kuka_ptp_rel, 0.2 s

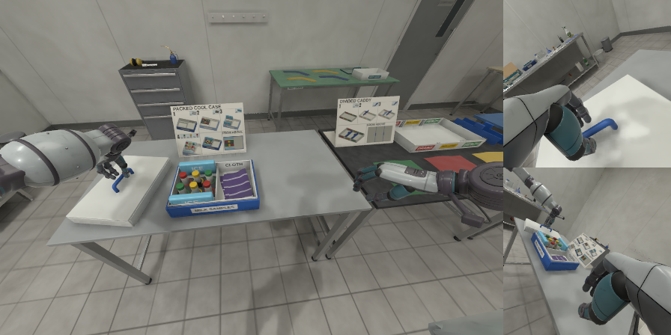R joints 70 110 -79 129 -40 16 117, 456 -424 242, 27 21 -94, 74 58 35, 26, tips 21 35 154, 30 81 154, 6 81 154. L joints 93 54 -92 77 49 -86 109, 787 543 107, 0 -1 -100, -19 -98 1, 34, tips 21 -31 153, 30 -85 155, 6 -85 154. Torso joints 525. Base. Head -7 44. Camera 162 -10 684, 71 -9 -69, -12 -99 0

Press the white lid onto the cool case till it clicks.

R: PTP_REL {A1 -0.13, A2 -0.02, A3 0.13, A4 0.02, A5 -0.09, A6 -0.05, A7 0.12}
R: GRIP(25.9)
L: PTP_REL {A1 -1.20, A2 -0.56, A3 0.12, A4 -0.93, A5 -0.50, A6 0.97, A7 0.39}
